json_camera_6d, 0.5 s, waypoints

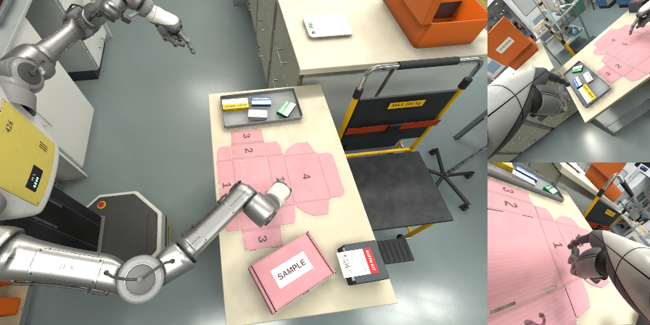R 113 134 974, 5 42 91, 61 -73 30, 0, tips 27 85 101, 31 119 131, 6 43 70, -10 40 64. L -254 -417 973, 0 49 87, -100 3 -2, 0, tips 27 -86 102, 31 -119 131, 6 -43 71, -11 -41 63. Base. Camera 1728, 0 -48 -88
{"right": {"position": [0.113, 0.134, 0.974], "rotation": [-0.787, -0.542, 0.293, 0.615, -0.728, 0.305], "gripper": 0.000, "thumb": [0.027, 0.085, 0.101], "index": [0.031, 0.119, 0.131], "middle": [0.006, 0.043, 0.070], "ring": [-0.010, 0.040, 0.064]}, "left": {"position": [-0.254, -0.417, 0.973], "rotation": [0.032, 0.873, -0.487, -0.999, 0.027, -0.017], "gripper": 0.000, "thumb": [0.027, -0.086, 0.102], "index": [0.031, -0.119, 0.131], "middle": [0.006, -0.043, 0.071], "ring": [-0.011, -0.041, 0.063]}, "base": [0.000, 0.000, 0.000]}

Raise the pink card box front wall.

{"right": {"position": [0.113, 0.149, 0.999], "rotation": [-0.787, -0.541, 0.296, 0.615, -0.728, 0.303], "gripper": 0.000, "thumb": [0.027, 0.085, 0.102], "index": [0.031, 0.119, 0.131], "middle": [0.005, 0.043, 0.069], "ring": [-0.010, 0.040, 0.064]}, "left": {"position": [-0.157, -0.305, 1.010], "rotation": [-0.195, 0.853, -0.484, -0.980, -0.152, 0.126], "gripper": 0.000, "thumb": [0.027, -0.086, 0.102], "index": [0.031, -0.119, 0.131], "middle": [0.006, -0.043, 0.070], "ring": [-0.011, -0.041, 0.063]}, "base": [0.000, 0.000, 0.000]}
